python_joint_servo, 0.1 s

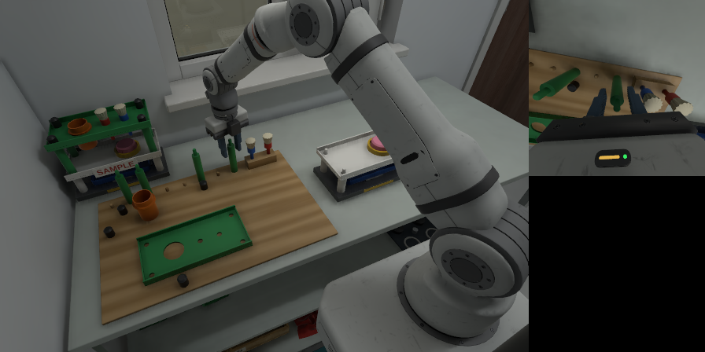R joints -20 47 82 0 51 4, 653 213 91, 0 0 -100, 27 -96 0, 38. Torso joints 503. Base. Camera -70 375 674, 68 -25 -69, -38 -92 -5
arm.servo_j([-0.343, 0.824, 1.426, 0.004, 0.895, 0.071])
arm.gripper.move(0.038)
torso.move(0.503)
base.move(0.000, 0.000, 0.000)

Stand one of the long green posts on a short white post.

arm.gripper.move(0.011)
